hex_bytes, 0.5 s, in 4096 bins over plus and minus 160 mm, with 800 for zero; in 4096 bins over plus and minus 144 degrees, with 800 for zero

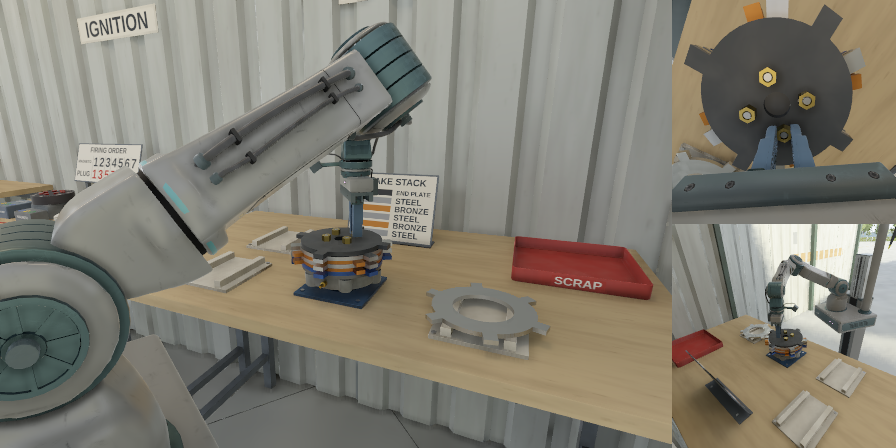R 39 238 814, 0 100 0, -18 0 98, 16. Base. Camera 370, 0 27 96, 100 2 0

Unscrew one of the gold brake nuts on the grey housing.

7FF7FF8007FA80051FFF4800800800
